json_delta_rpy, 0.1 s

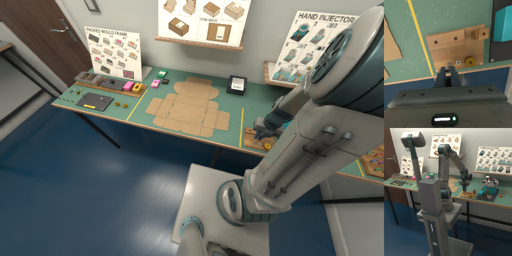R 371 -76 65, 0 0 -100, -9 -100 0, 12. Base. Camera -10 168 636, 51 14 -85, 26 -97 0

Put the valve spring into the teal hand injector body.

{"arm": {"position": {"x": 5.8, "y": -24.7, "z": 5.1}, "grip": 0.06}}
